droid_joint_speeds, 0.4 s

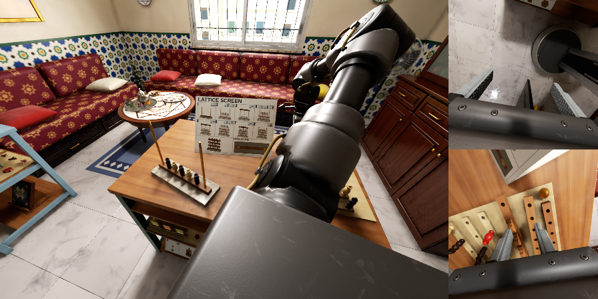R joints 22 124 -77 87 -43 32 -117, 94 -792 923, -4 0 -100, 16 -99 0, 42. L joints 140 8 -122 129 -42 25 130, 376 87 1009, 0 0 -100, -97 -22 0, 110. Torso joints 667. Base. Head -62 40. Camera 90 -75 1373, 36 -68 -64, -88 -47 0

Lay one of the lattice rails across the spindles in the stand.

[0.20, -0.27, -0.73, -0.81, 0.39, 0.48, -0.46, 0.62, 0.00, 0.00, 0.00, 0.00, 0.00, 0.00, 0.00, 0.00, 0.000, 0.000, 0.000, 0.000, 0.00, 0.00]
